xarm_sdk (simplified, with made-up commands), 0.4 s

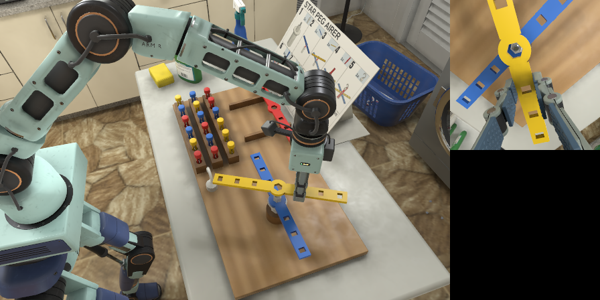R 619 -82 160, 0 1 -100, 39 92 1, 25. Base. Camera 418 -509 843, 6 65 -76, 98 -18 -8
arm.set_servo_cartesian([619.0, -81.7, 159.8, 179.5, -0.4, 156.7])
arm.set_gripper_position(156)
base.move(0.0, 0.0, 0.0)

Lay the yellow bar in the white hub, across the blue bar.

arm.set_servo_cartesian([619.2, -81.7, 152.9, 179.6, -0.3, 157.2])
arm.set_gripper_position(0)
base.move(-0.1, 0.1, 0.0)
